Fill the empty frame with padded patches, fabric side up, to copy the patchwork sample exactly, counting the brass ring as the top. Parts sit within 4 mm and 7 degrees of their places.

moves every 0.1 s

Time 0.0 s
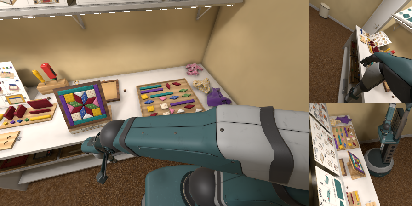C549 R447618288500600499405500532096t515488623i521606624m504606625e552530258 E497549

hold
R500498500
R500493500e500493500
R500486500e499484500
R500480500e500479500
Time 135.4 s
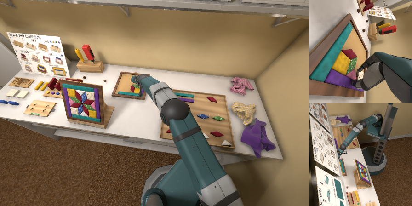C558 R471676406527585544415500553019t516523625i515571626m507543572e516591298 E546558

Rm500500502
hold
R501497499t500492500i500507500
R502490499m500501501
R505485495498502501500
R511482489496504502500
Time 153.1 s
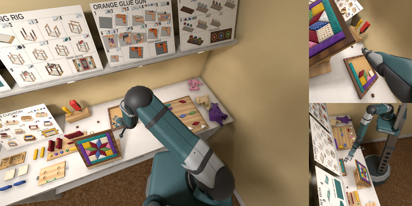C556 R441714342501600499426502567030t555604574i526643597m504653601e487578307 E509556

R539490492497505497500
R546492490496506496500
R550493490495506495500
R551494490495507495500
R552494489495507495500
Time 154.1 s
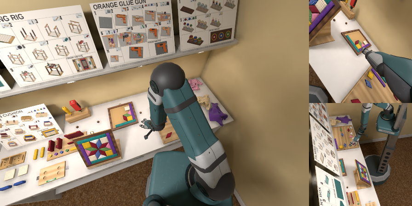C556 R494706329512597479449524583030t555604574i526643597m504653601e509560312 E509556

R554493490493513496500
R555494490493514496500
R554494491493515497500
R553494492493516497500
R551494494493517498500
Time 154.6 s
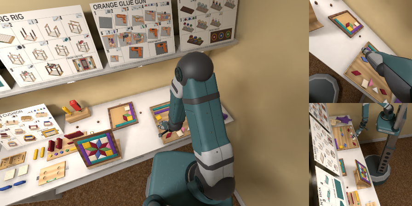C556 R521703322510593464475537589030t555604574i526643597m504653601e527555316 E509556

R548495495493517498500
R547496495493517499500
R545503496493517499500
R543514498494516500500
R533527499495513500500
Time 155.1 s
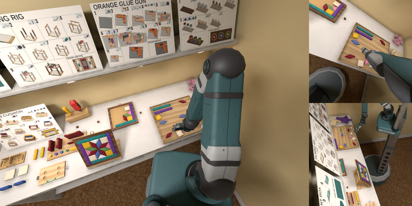C556 R544704319497588452504548588030t555604574i526643597m504653601e547555319 E509556

R518541500
R507548500
R502546500
R501540500501500500500
R501535500
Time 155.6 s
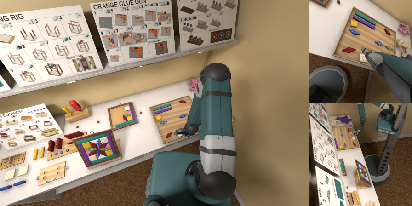C556 R548725319495586450509551586030t555604574i526643597m504653601e554579333 E509556

R501529500
R500523500
R500516500
R500508500
hold
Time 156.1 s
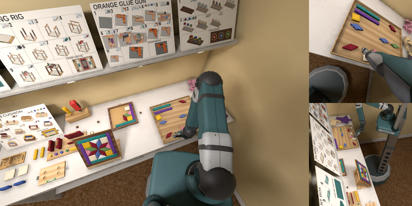C556 R548738319495586450509550586030t555604574i526643597m504653601e554591337 E509556

hold
R500503499503500500500
R499507498505501500500
R499511496508501499500
R500515495510500499500
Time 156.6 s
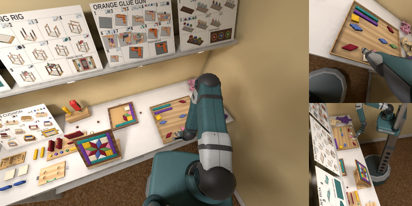C556 R548741318495590457510544589030t555604574i526643597m504654601e554596338 E509556

R500517496511499499500
R500518496511499499500
R500516497511500499500
R500513497509500499500
R500510497507500499500
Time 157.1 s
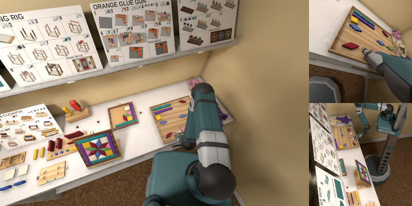C556 R548749317497597474510526596030t555604574i526643597m504653601e554611340 E509556

R500508499505500500500
R499505504503499500500
R498502508m500500501
R497500511500498500500
R497500512m501498502
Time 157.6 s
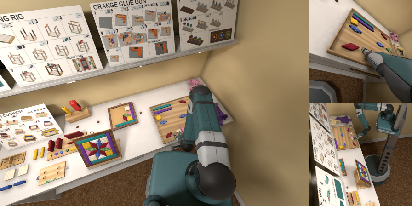C556 R547752320498598480509520597031t555604574i526643597m504655601e553614340 E509556

R497500511m501499501
R497499509500499500500
R498496505m500499501
R499492502
R500488500
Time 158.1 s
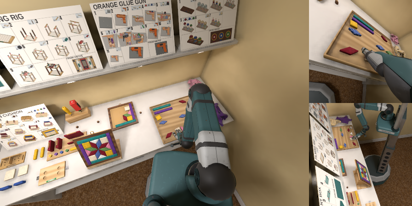C556 R546750324498598480507520598030t555604574i526643597m505653602e551611340 E509556

R500487500
R500491500
hold
hold
hold
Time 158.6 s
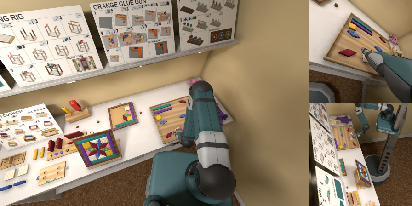C556 R546746324498598480507520598030t555604574i526643597m505653602e551607340 E509556

R502494500500501500500
R506487502500502500500
R516485504500506500500
R526486508500510500500
R536491511499513500500
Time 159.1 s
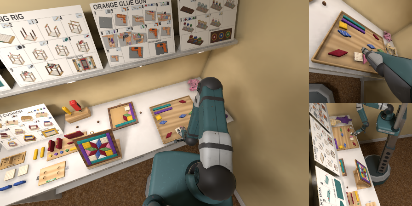C556 R554740326496598480518521596030t555603574i526643597m504653602e559600338 E509556

R544495514499515500500
R549498515500515500500
R551499515500514499500
R548501514500513500500
R544503512500511500500
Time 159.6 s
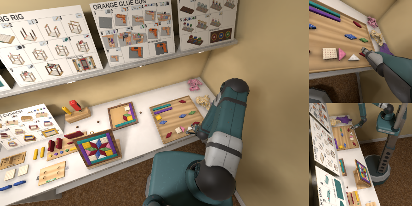C556 R579740334490598481543521588030t555603574i526643597m504653602e580595331 E509556

R537506510500508499500
R530510508500506499500
R521513505500504500500
R512514502500503500500
R506509501
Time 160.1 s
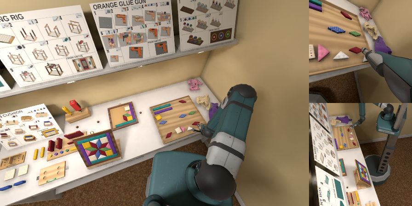C556 R591746338488598482551522583030t555603574i526643597m504653602e589599327 E509556

hold
hold
hold
R500506500
R500513500
R500515500
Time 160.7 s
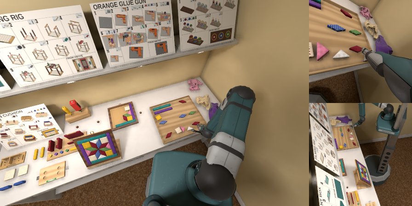C556 R591749338489598482551522583030t555603574i526643597m504653602e589603327 E509556

R500512501
R500507503501499500500
R501502508
R502501512500499500500
R501501514499498500500
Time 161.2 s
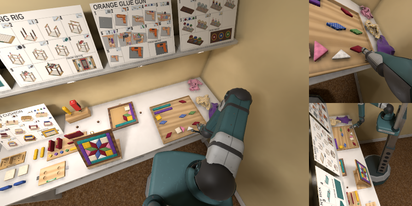C556 R592752341490598483551520584030t555603574i526643597m504654601e589607328 E509556

R501501512
R500499509
R500495506
R500490503m501499501
R499484501
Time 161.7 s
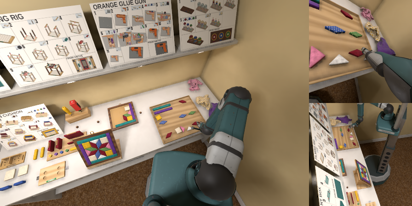C556 R592750345490598482549521585030t555603574i526643597m504653602e587604328 E509556

R499480500m500500499
R500479500m500501499
R500482500
R500489500
hold
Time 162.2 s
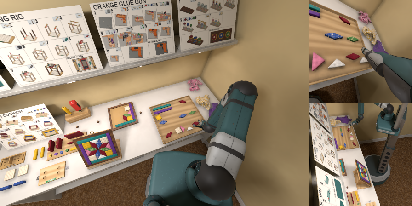C556 R592740345490598482549521585030t555603574i526643597m505654602e587595327 E509556

hold
R500500500500500500500
hold
Rt510493504i498495505m499493507
Rt523468520i494486514m499455524
Rt514438538i491472523m500409509
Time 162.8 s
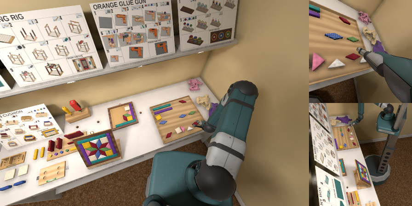C556 R592740345489598482549521585028t573585587i522634607m504622622e587595327 E509556

Rt480416544i492471520m502406469
Rt442416529i495478512m502442450
Rt450449512i498488505m502482464
Rt468472499
Rt488488497
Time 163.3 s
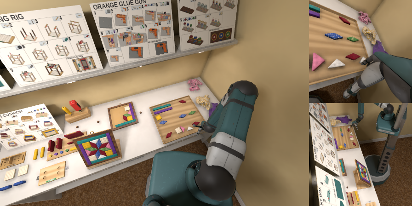C556 R592740345489598482549521585066t520492624i516603625m506543575e587595327 E509556

Rt494494498m500500499
hold
R499500501500499500500t498507501i499493501
R494499504500497499500t499516501i500488500
R488499508500495499500t500515501i500491500
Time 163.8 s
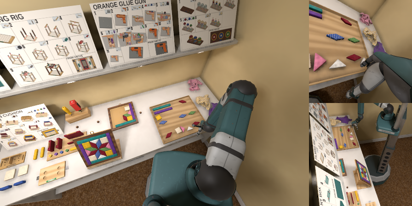C556 R591740346490598482547520586057t515496624i515594627m506543575e585595328 E509556

R482499513501492499500t500512500i500495498
R477499517501490498500t500512500i500492499
R471500522502487498500t500512500i500489500
R465500526502485497500t500511500i500487500
R460500529503484497500t500509500i500488500
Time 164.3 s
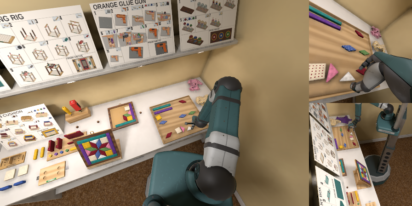C556 R576740357499599483526516595028t515517625i515577625m506543575e574595333 E509556

R456500531503484498500t500508500i500495500
R455500532503484498500t500502500i500495500
R455500531503484498500t500503500
R455500531504485498500t500502499i500496499m500500499
R456500531504486498500t500504499i500496499m500500497
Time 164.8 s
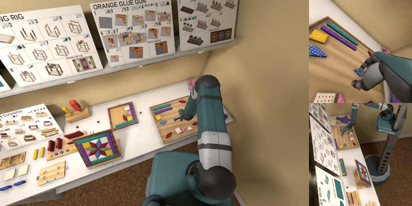C556 R554740375508599490498510599018t515524624i515569625m506543574e554597338 E509556

R456499531504487498500t500502500i500498500m500500499
R456499531504487498500t500502500i500498500m500500498
R456500530504488499500t500502500i500498500m500500498
R458501529504490499500t500499500i500501500m500500502
R462503527504491499500m500500502
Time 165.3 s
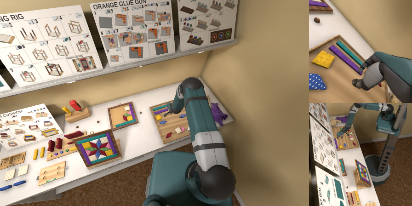C556 R532740392512599499476504597015t515526624i516568625m506543573e539602339 E509556

R466506523503492499500m500500502
R472509519503494500500m500500501
R478512515503495500500
R486515510
R492514505501498500500
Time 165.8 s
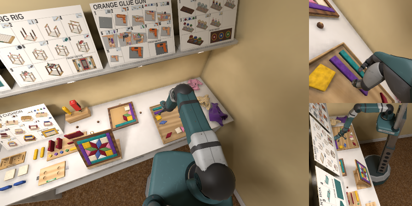C556 R520747401513599504467501594017t515525624i516569625m506543574e532611339 E509556

R496508502
hold
hold
hold
hold
R502506500500501500500
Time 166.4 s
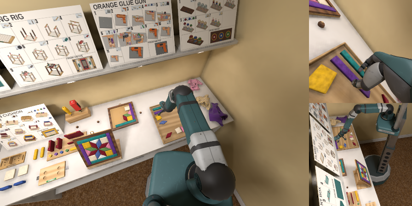C556 R519748401513599505466500594017t515525624i516569625m506543574e531614339 E509556

R503512500
R502514500500501500500
R500511501
R500507499
hold
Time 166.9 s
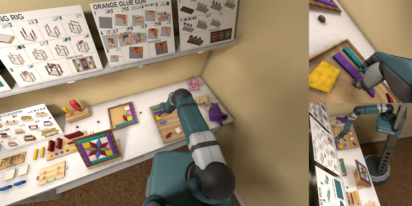C556 R520754401513599504467500594017t515525624i516569625m506543574e532620339 E509556

hold
Rt500504500i500496500
hold
Rt500504500
Rt500504500i500496500
hold
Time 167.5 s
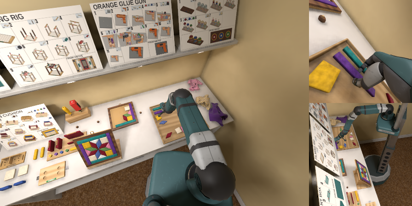C556 R520754401513599504467500594011t515528624i516566625m506543574e532620339 E509556

Rt499500500i499500500
Rt500504499i500497499m500501499
Rt501506498i501495498m500500497
R500499500t501507498i501493498m500500497
R500494500m500500497
R501487501m500500497
R503481501m500500497
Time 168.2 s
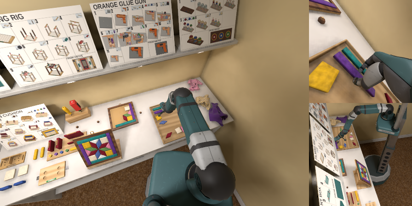C556 R520751401513599504467500594009t515530624i515564625m507544570e532617339 E509556

R507479500500501500500t500505499m500500497
R518483502500504500500
R528492504500506500500m500500497
R530502504500506500500
R525510503500505500500
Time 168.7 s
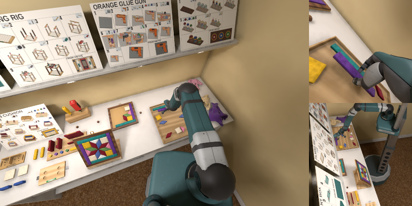C556 R530745402513599504474500597009t515530624i515564625m507544565e537611340 E509556

R514516502
R505519500
R502516500
R501512500
R500507499501497498500
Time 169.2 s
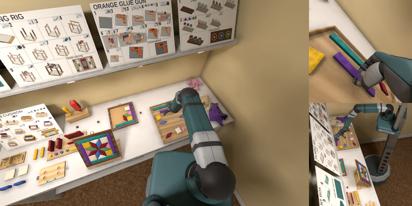C556 R534753403513599503476500597009t515530624i515564625m507544565e540619340 E509556

R499502500501494496500
R499501499502492494500
R499501499502491493500
R499501498503489492500
R498501498504488491500
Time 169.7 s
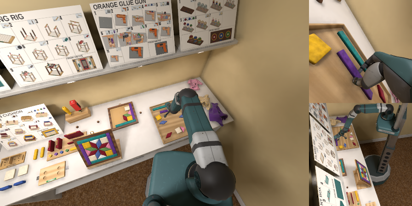C556 R534754403524597510461500592009t516530624i515564625m507544565e539620340 E509556

R498501498505487490500
R498501498505487490500
R498501498506488491500
R498501499506490492500
R499501499505491493500t497505499i501494499m500501499
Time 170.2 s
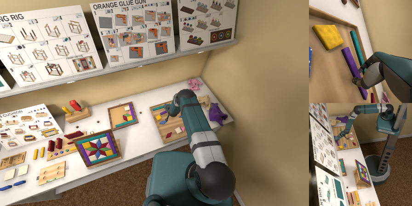C556 R534754402536590526442500581009t517530624i515564625m507544565e537621339 E509556

R499501499505492493500
R499501499505494495500
R499501499504496496500
R500501499502497497500
hold
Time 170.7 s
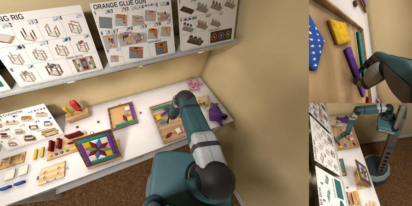C556 R534754402541584536433500575010t515530624i515564625m507544564e536623339 E509556

R500500500500500500500
hold
Rt500504499i501495499
Rt500501500i500498500
Rt500499500i500501500
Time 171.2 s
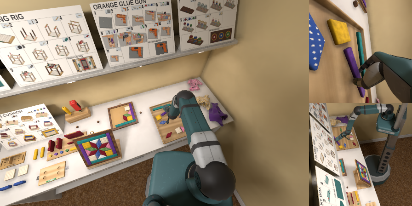C556 R534754402541584536434500575010t515530624i515565625m507544564e536623339 E509556

Rt500497500i500503500
Rt500496500i500504500
hold
Ri500501500m500499504
Rm500499507
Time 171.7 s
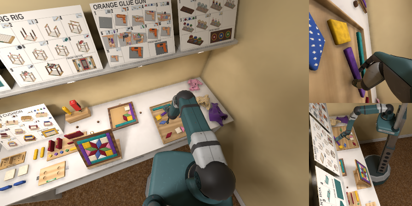C556 R534754402541584536433500575016t515525624i515569626m507544566e536623339 E509556

Rm500499507
Rm500500502
Rm500500502
Rm500500502
hold
Rm499500502
hold
R500500499
Rm500501501
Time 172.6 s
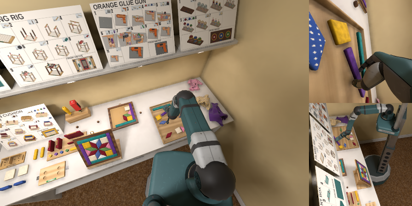C556 R534754402541584536433500575016t515525624i515569626m506543573e536623339 E509556

hold
hold
R495500496t501498500i500501500
R489500491499499501500t501497500i500502500
R484500487498498501500t500498500
R481500484498498502500t500498500i500502500
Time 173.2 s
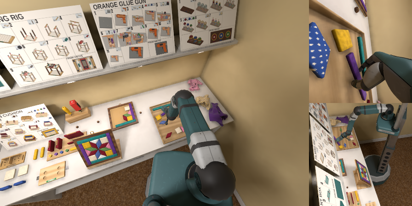C556 R529754399539585536432500573019t515523624i515570626m506544574e534622339 E509556

R481500485499498502500
R483500486499498501500t500498500i500503500
R486500488498498501500t500498500i500502500
R489500491
R497500490
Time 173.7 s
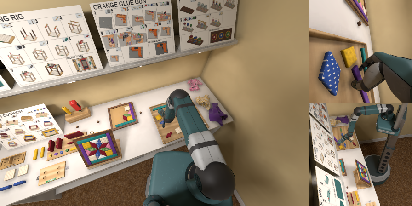C556 R521754392536587535430500571023t515521624i515573626m506544574e528620338 E509556

R505500488
R511500484500502500500
R515500481500503500500
R518500480500503500500
R519500481500503500500
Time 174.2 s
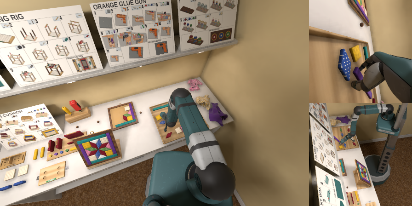C556 R527754383536587534432500573023t515520624i515574626m506544574e531618339 E509556

R519500483500503500500
R518500485500504500500
R516500489500503500500
R512500493500502500500
R506500496
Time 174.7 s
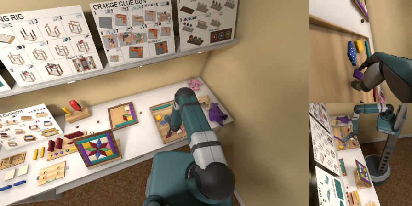C556 R535754375538587532436500577023t515520624i515574626m506544574e536618340 E509556

hold
hold
hold
R503500507500500499500i500499500
R504500514501500498500t500501500
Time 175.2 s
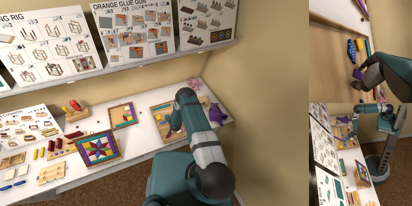C556 R536754377539586532436500577023t515520624i515573626m506544574e536618340 E509556

R506500520502499498500
R508500524502499497500i500498500
R509500527502500497500i500499500
R510500528503500497500t500501500i500498500
R510500525503500497500i499500500
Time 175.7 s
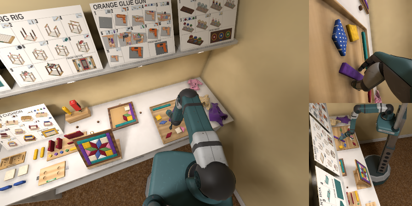C556 R541754391543583536436500577021t515522624i516572626m506544574e540620340 E509556

R509500520502500498500i500498500
R507500516502500498500i500500499
R506500512
hold
R501500502
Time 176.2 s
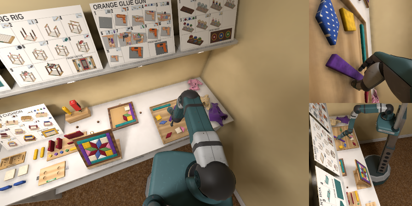C556 R544754398545581538436500577021t515522624i516571625m506544574e542623340 E509556

R500500500i500500501
Rt500505500i500497501
hold
Rt500505500i500494500
Rt500504500i500494500
Rt500504500i500494500
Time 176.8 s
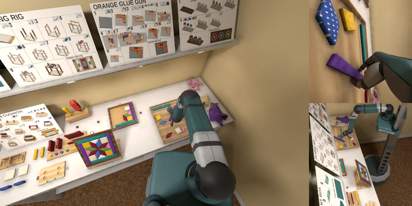C556 R544754398545581538436500577014t515527624i516568626m506544574e542623340 E509556

Rt500502499i500496499
Rt501506498i501493497m500500497
Ri501494498
Rt500508498i500493498m500500497
Ri500493499m500500497
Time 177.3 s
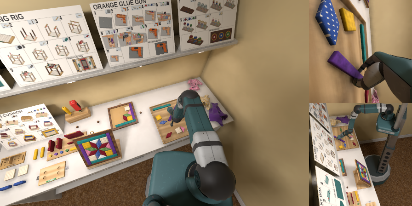C556 R544754397545581538436500577012t516528624i515565625m506544571e542623340 E509556

Rt500507499m500500497
Rm500500497
hold
R500496500m500500497
R500489500
